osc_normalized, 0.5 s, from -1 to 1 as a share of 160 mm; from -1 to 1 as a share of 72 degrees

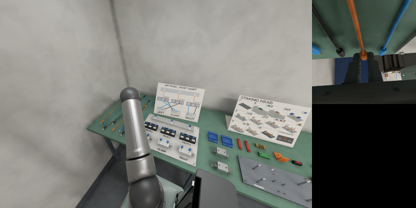R 381 -309 28, -5 76 -65, -100 -7 0, 11. Base. Head -67 39. Camera -33 71 729, 31 -71 -63, -92 -40 0

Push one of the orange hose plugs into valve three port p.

[-0.323, -0.178, 0.532, -0.181, -0.001, -0.086, 0.99, 0.000, 0.000, 0.000, 0.000, 0.000]
